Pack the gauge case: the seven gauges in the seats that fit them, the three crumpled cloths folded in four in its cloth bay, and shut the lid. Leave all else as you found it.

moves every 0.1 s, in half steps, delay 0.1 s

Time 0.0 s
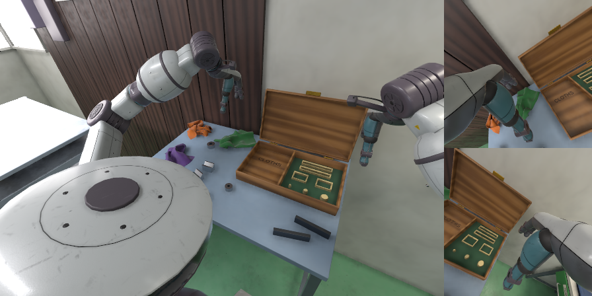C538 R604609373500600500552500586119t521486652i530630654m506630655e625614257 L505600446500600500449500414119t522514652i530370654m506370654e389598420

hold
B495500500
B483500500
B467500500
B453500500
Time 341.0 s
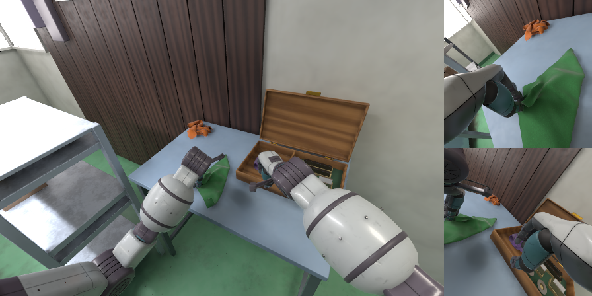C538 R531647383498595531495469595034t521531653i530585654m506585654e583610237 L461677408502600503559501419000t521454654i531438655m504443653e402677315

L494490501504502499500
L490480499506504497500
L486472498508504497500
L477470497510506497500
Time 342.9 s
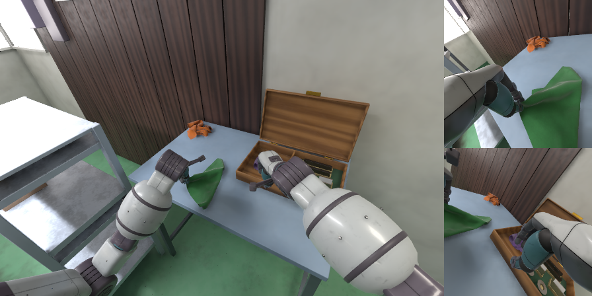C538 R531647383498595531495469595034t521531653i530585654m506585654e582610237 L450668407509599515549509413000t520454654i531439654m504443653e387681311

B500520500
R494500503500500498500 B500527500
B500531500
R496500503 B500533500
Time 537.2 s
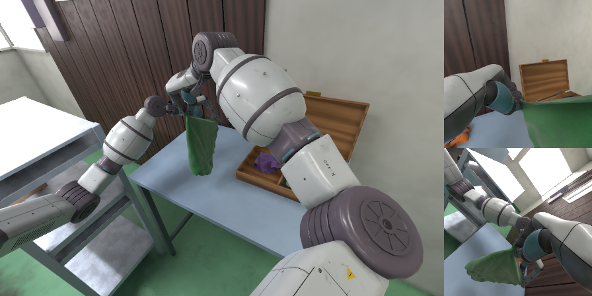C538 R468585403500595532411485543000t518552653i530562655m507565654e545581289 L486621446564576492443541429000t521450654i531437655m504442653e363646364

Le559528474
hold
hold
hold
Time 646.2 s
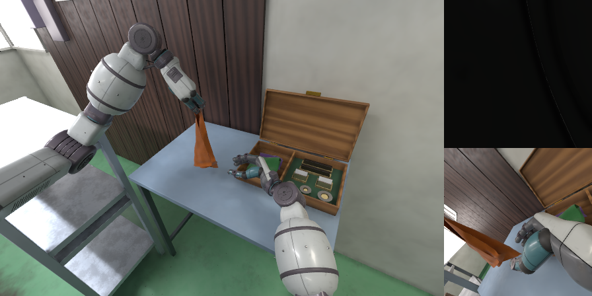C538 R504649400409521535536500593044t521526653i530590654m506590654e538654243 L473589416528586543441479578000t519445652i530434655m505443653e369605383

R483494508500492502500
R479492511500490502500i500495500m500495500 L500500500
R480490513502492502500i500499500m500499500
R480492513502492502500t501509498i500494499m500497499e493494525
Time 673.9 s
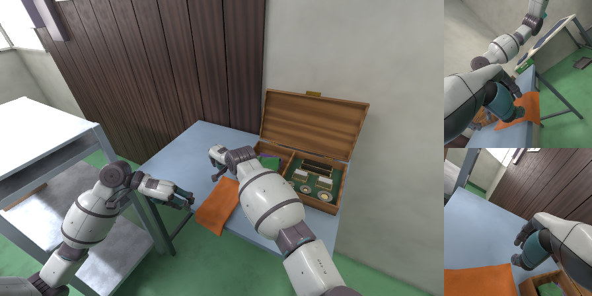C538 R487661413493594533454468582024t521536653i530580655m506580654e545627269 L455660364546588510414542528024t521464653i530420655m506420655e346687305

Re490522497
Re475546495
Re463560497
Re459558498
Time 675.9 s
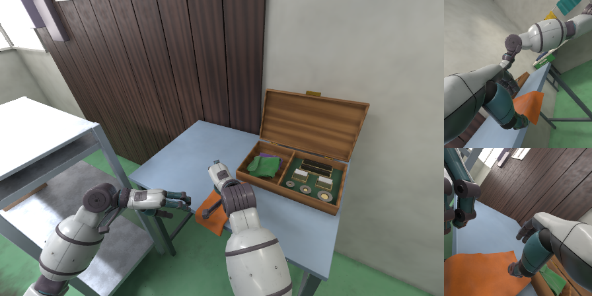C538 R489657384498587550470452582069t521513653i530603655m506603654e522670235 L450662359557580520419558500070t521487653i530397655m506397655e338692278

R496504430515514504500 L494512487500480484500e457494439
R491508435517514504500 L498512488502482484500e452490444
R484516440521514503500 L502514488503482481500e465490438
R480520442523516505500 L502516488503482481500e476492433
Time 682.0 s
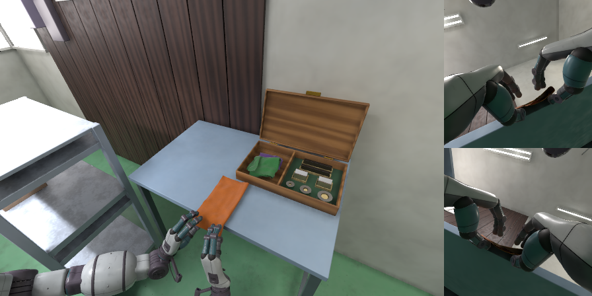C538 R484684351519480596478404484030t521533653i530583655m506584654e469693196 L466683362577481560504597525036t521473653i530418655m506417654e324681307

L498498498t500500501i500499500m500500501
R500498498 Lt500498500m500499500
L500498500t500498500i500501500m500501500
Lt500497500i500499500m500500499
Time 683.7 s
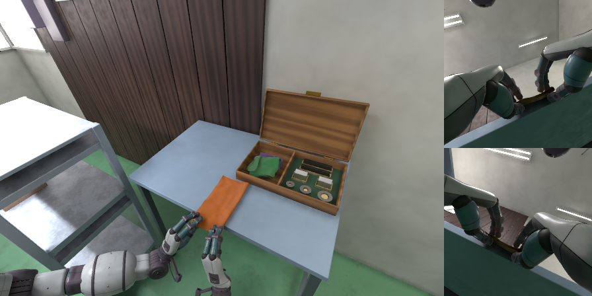C538 R484684352519480596478404484009t522541653i530572655m506570655e469693196 L466684363577481560504597525005t522455653i530428654m506431655e324681307

R500502502t500504500i500495500m500495500 Lt500495500i500505500m500506500
R500500502t500504500i500495500m500494500 Lt500495500i500505500m500506500
Rt499504500i500495500m500494500 Lt500494499i500506500m500505499
Rt499505500i500494500 Lt500497499i500507500
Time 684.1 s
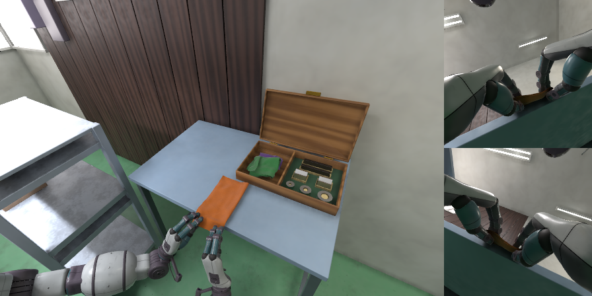C538 R484684352519480596478404484001t522545653i530567655m506565655e469693196 L466684363577481560504597525000t522453654i530432655m506436656e324681307

Rt499506500i500494499 Lt500495499
Rt500503499i500495499 Lt501482494i499511495m501506497
Rt501516495i500489496m500495497 Lt503468488i499518492m501510495
Rt503529488i499480491m501490494 Lt504458482i498524488m501513493
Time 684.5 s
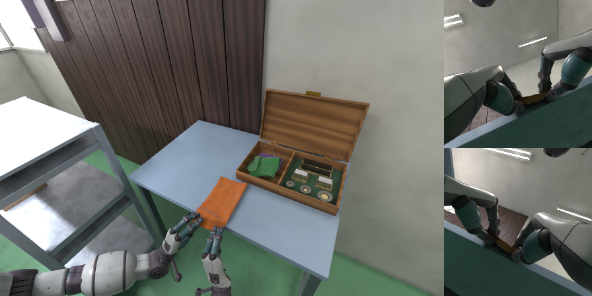C538 R484684352519480596478404484000t522545654i530564655m506562656e469693196 L466684363577481560504597525000t522454655i530436655m506439655e324681307

Rt504539483i498474488m501488493 Li498523488
Ri497475488
Lt504461482m503509495
hold
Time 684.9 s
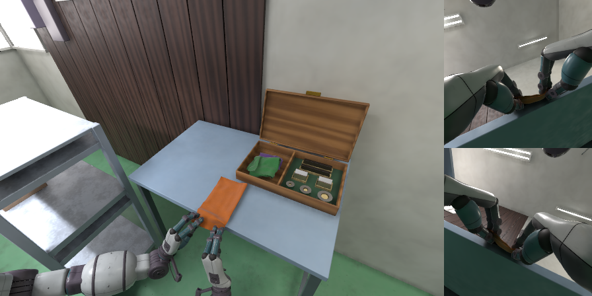C538 R484684352519480596478404484000t522547654i531564655m506559654e469693196 L466684363577481560504597525000t522449654i532433656m504441654e324681307

hold
R502494500496500503500 L500492500496500503500
R502486500491500505500 L500484500493500505500
R502476500485500508500 L498476500487500510500
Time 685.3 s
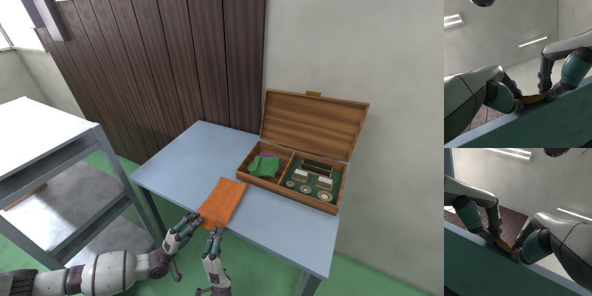C538 R485684352519481596479403485000t522547654i531564655m506559654e469693196 L466683363577482561504597525000t522449654i532433656m505441654e324681307

R500470498481500511500 L498470500481500511500
R502466500480500513500 L498464502479500511500
R505464503480500513500 L501464504480500513500e468490488
R507466507480500513500 L503466508480500513500e474492489
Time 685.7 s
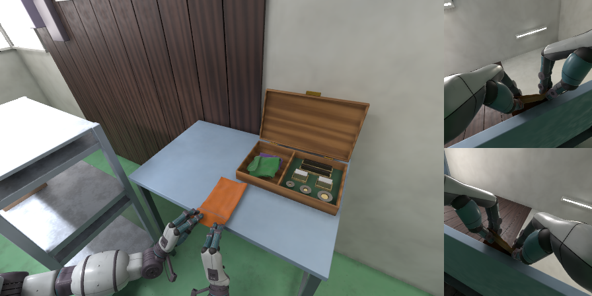C538 R485678352519496598487401499000t522547654i531564655m506559654e468692188 L466677364578496562496599511000t522449654i532433656m505441654e316679304

R507464509480500513500 L506464511480500513500
R508464511480500513500 L508464513480500513500
R510462513481502511500 L508462515480500513500
R510464515479502511500 L508464515479500511500
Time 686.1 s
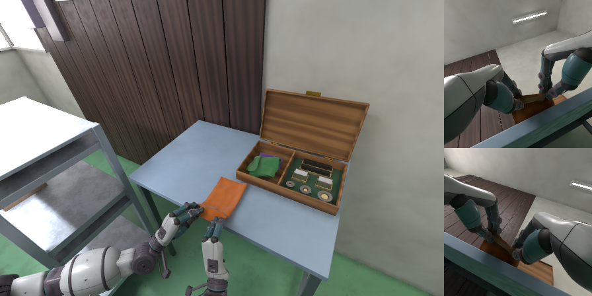C538 R487671355519512597496401513000t522547654i531564655m506559654e466692186 L468671366578513562486599497000t522449654i532433656m505441654e314679299

R510464517480500513500 L508462517481500511500
R510462517480500513500 L508462517480500513500
R510464515481500511500 L510462515480500513500
R508470511483500508500 L508468511483500510500
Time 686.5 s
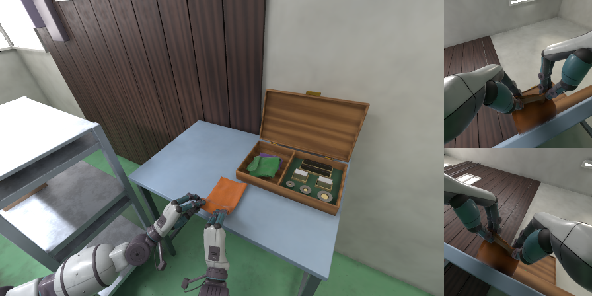C538 R489665358517527595505404527000t522547654i531564655m506559654e464692189 L470664370576528558477596483000t522449654i532433656m505441654e321686285

R507478507487500508500 L503478508489498506500
L499488504494498503500
R500496502
hold
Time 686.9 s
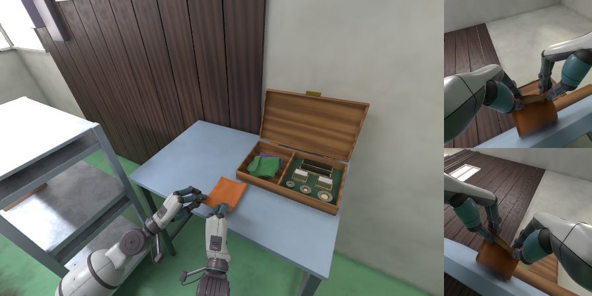C538 R490661359516535592509406534000t522547654i531564655m506559654e463693191 L471661371575536556474593476000t522449654i532433656m505440654e337692267

hold
hold
R504500499 L502498500
R507494505498502502500 L505490505498500500500
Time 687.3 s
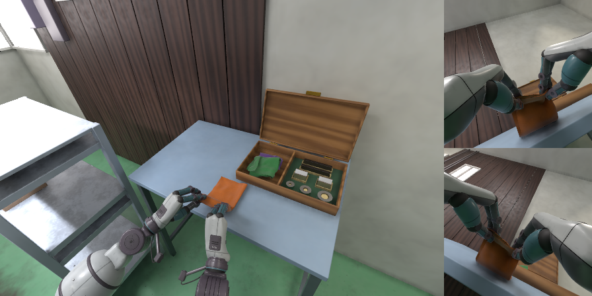C538 R489661360516535592509406534000t522547654i531564655m506559654e463693191 L471661371575535557474593476000t522449654i532433656m505440654e337692267

R508484513496500503500 L508484515496500503500
R513474522492500503500 L511474523493500505500
R520468527491500505500 L516468528491500505500e634506449
R521464531489500508500 L519466532489500506500e616500480
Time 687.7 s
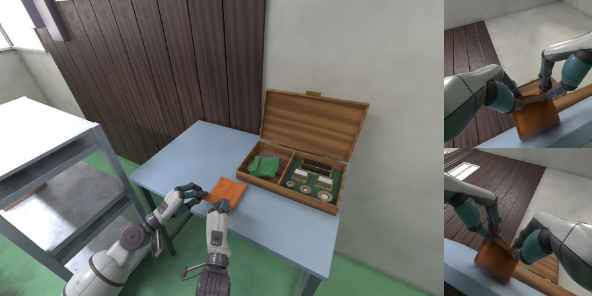C538 R491658362516537591510407536000t522547654i531564655m506559654e463693195 L472658374574538555472593474000t522449654i532433656m505440654e352694258

R519462532489500506500 L517466534489500508500e594498505
R519462532489502506500 L517464534489500508500e581498517
R520464529489502506500 L519462532489500508500e569498529
R521462531489500506500 L518462530489500506500e560496536
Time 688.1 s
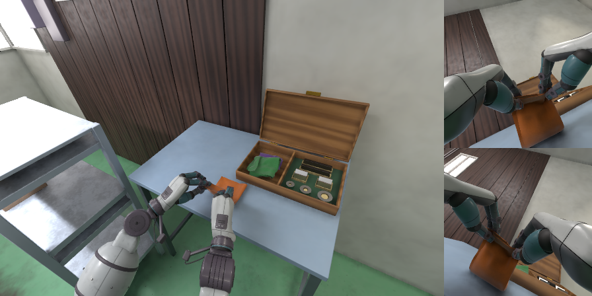C538 R495651368514545588514411543000t522547654i531564655m506559654e464694206 L476651380572545552468589467000t522449654i532432656m505440654e372694258

R521462531491500505500 L518464530489500506500e549496544
R521462531491500505500e524494559 L519464532491500507500e539494551
R519464532491500505500e542492553 L519464534491500507500e530494558
R519462532493500505500e557488549 L519462532493498505500e521494564
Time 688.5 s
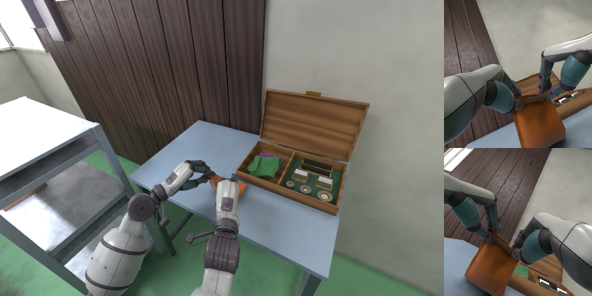C538 R499643376511552585518415550000t522547654i531564655m506559654e470693221 L481643387570553548464584460000t522449654i532432656m505440654e384693270

R521466531493500505500e563486544 L521464531494500503500e511494567
R521466531494500503500e566482541 L521464531494500503500e506492570
R521464531494500503500e570476541 L521462531494500503500e504490574
R519466532494500503500e572474538 L519466532495500505500e500488575
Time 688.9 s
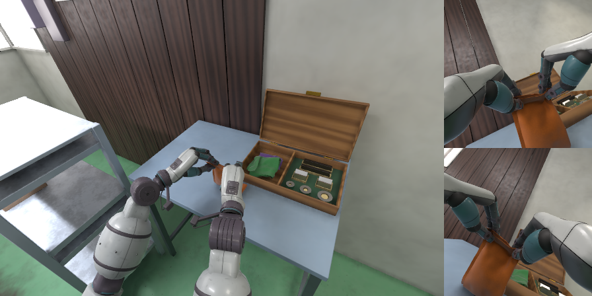C538 R503637381510556582521418553000t522547654i531564655m506559654e480691228 L484637393569556546462582457000t522449654i532433656m505440654e385692280

R521462531494500503500e570470541 L519464532495500505500e499486577
R521464531494500503500e560470542 L519464532494500503500e495482577
R521464531495500505500e556470543 L520464529494500503500e495480577
R518464528495500505500e548470542 L518464530494500503500e493478578
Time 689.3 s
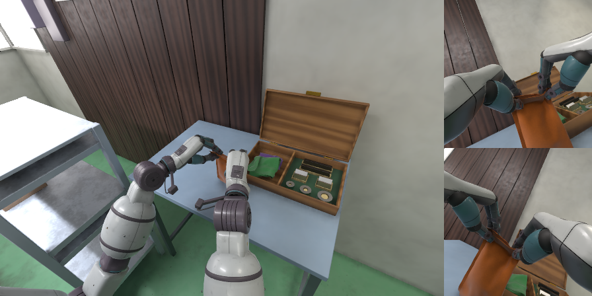C538 R508629389509560580523421557000t522547654i531564655m506559654e496684239 L489629401567561543460578453000t522449654i532433656m505440654e385688300

R518462526494500503500e536472543 L518462526494500503500e491474580
R517458522494500503500e528474544 L517460522494502503500e489472578
R515456520494500503500e526474545 L515456518497502505500e489470578
R514454516494500503500e526472543 L514454514497500505500e488466576
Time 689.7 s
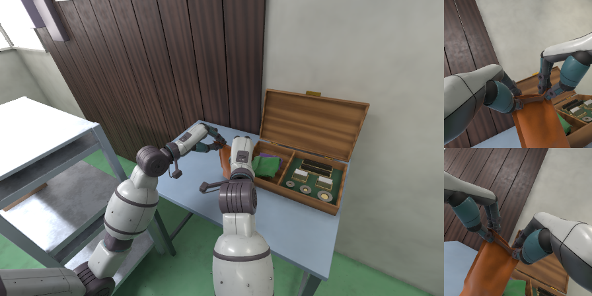C538 R511621394507563577525424560000t522547654i531564655m506559654e503678248 L492621406565564541458575450000t522449654i532433656m505440654e383682316

R514452512494500503500e526472539 L514452512494500503500e488464574
R515452506496500503500e525472535 L515452508e488462572
R515452504e525474531 L515452506e485462569
R514452502e522474527 L514452502498500500500e485460565
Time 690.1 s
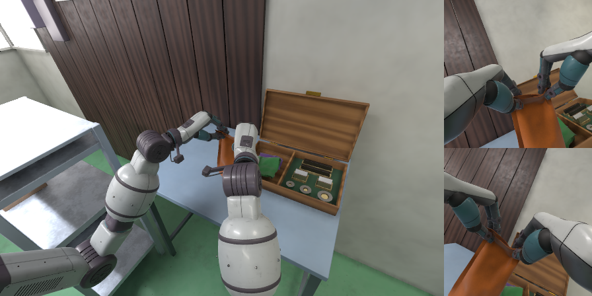C538 R514613396506566575526426562000t522547654i531564655m506559654e507674253 L495613408564566539456573448000t522449654i532433656m505440654e382677327

R514452500e522474525 L514452500e486458560
R512462498e519480520 L512460498e489466550
R508474499e514486514 L508474497e491476536
R504486499e507492509 L504486497
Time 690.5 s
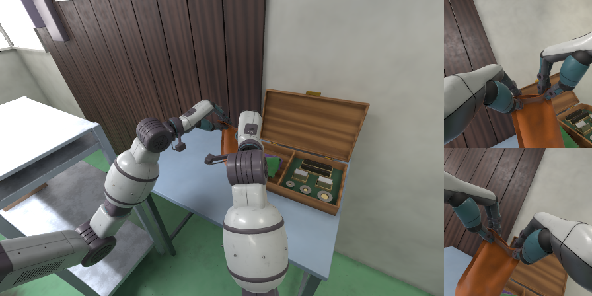C538 R516603396506566575526426563000t522547654i531564655m506559654e512668259 L498603408564567539456573447000t522449654i532433656m505440654e379668341

R502492500e503494506 L502492500
R500498500498502500500e500498502
Re500498502
R500500500500500500500
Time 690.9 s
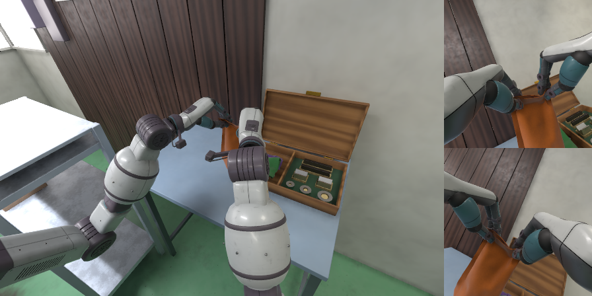C538 R517602396506566575526427563000t522547654i531564655m506559654e512668260 L498601408564566539456573447000t522449654i532433656m505440654e379667342

hold
hold
hold
hold
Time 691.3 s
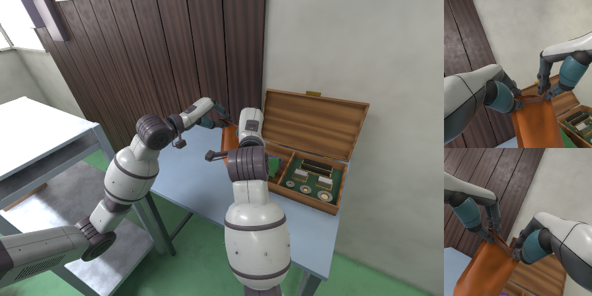C538 R517602396506566575526427563000t522547654i531564655m506559654e512668259 L498602408564566539456573447000t522449654i532433656m505440654e379667342

hold
hold
hold
hold
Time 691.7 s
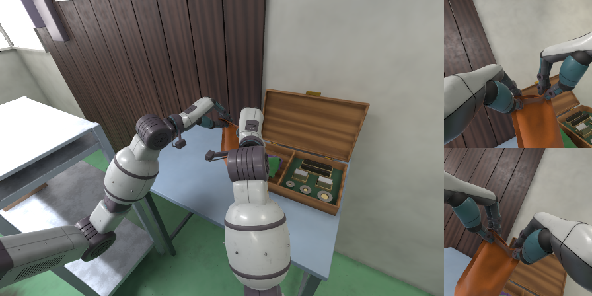C538 R517602396506566575526427563000t522547654i531564655m506559654e512668259 L498602408564566539456573447000t522449654i532433656m505440654e379667342

hold
hold
R504498501 L504498501
R510496503 L510498503
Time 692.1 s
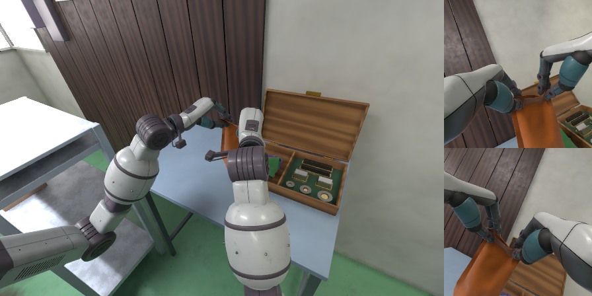C538 R517602396506566575526427563000t522547654i531564655m506559654e512668259 L498602408564566539456573447000t522449654i532433656m505440654e379667342

R519492503 L519496503
R525492505 L525496505
R527490504 L529494506e514486514
R527490506 L527494506e507480521
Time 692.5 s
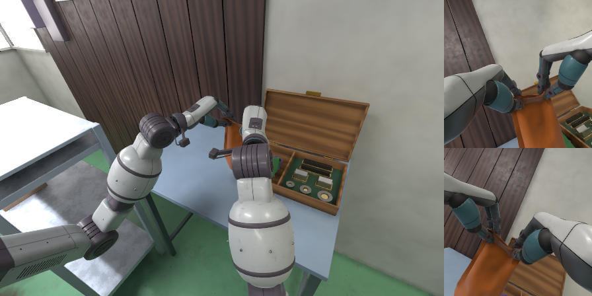C538 R520600397506566575526427563000t522547654i531564655m506559654e514666260 L502601409564566539456573447000t522449654i532433656m505440654e382666342

R525488507 L525492507e501478524
R525488507 L525494505e505480520
R525492507 L525494507
R527494506 L525496507
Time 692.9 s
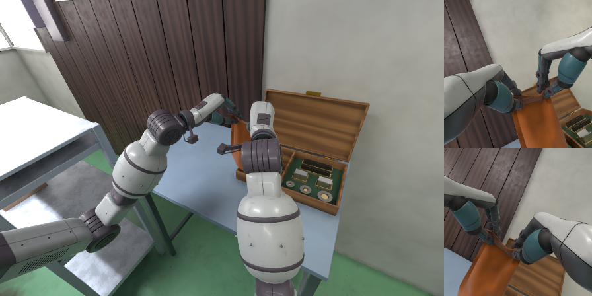C538 R526598399506566575526427563000t522547654i531564655m506559654e519663260 L508599410564567539456573447000t522449654i532433656m505440654e384661347

R525494507 L527498508
R525492509 L526496511
R526496511 L526498511e510484513
R524496513 L524500511e501480520
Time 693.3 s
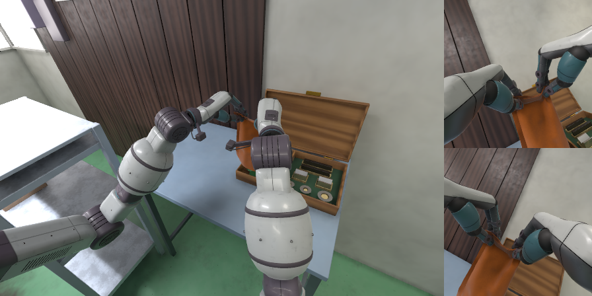C538 R531597400506566575526427563000t522547654i531564655m506559654e521661261 L513599412564567539456573447000t522449654i532433656m505440654e387660348

R524498513 L524500513e499478522
R524498513 L524500513e503480520
R526498513 L524500513
R526500513 L524502513
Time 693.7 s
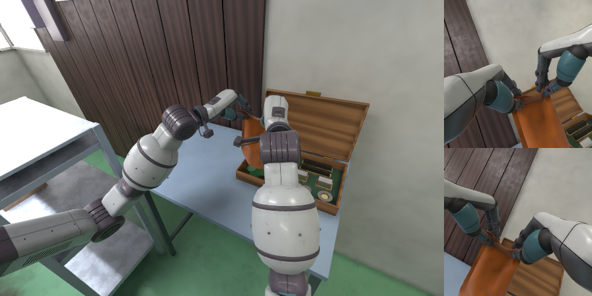C538 R536596403506566575526427563000t522547654i531564655m506559654e524658262 L518599415564567539456573447000t522449654i532433656m505440654e388655352

R524500513 L524502513
R522504513 L522504511
R518506512 L518508510e503490508
R515512508498500502500 L513512508e494488513
